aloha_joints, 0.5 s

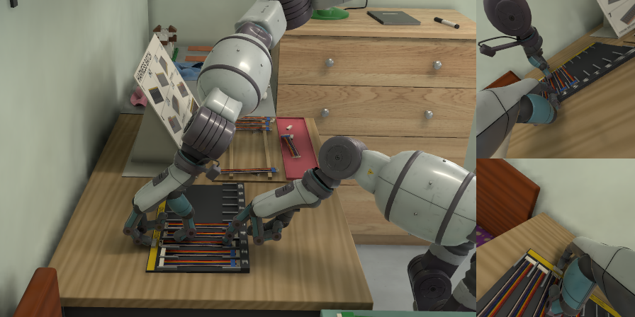R joints 84 5 -109 70 44 -55 82, 729 178 6, -10 0 -100, 99 11 -10, 26, tips 24 26 133, 25 90 135, 9 54 92. L joints 6 31 -22 121 3 -68 38, 511 197 9, 5 0 -100, -100 -3 -5, 0, tips 44 -96 117, 41 -146 145, 7 -50 81. Torso joints 543. Base. Camera 594 1237 697, -1 -91 -42, -100 0 3
[0.106, 0.546, -0.392, 2.111, 0.044, -1.178, 0.665, 0.00, 0.044, -0.096, 0.117, 0.041, -0.146, 0.145, 0.007, -0.050, 0.081, 1.473, 0.082, -1.910, 1.218, 0.771, -0.960, 1.439, 0.21, 0.024, 0.026, 0.133, 0.025, 0.090, 0.135, 0.009, 0.054, 0.092, 0.543, 0.000, 0.000, 0.000]

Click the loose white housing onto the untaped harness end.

[0.136, 0.542, -0.405, 2.085, 0.084, -1.238, 0.646, 0.00, 0.044, -0.096, 0.117, 0.039, -0.124, 0.153, 0.007, -0.050, 0.080, 1.484, 0.084, -1.926, 1.239, 0.765, -0.967, 1.463, 0.22, 0.024, 0.026, 0.134, 0.025, 0.091, 0.135, 0.009, 0.054, 0.092, 0.542, 0.000, 0.000, 0.000]
